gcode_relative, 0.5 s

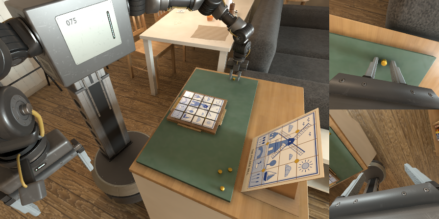R 498 -359 353, 0 0 -100, 0 -100 0, 110. L 438 653 28, 0 0 -100, 97 26 0, 34. Base. Camera 788 -327 724, -51 51 -70, 75 66 -7

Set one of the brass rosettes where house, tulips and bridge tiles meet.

T2 G91 G1 X0.3 Y-0.1 Z-0.2 A0.0 B0.0 C0.0 S8.1
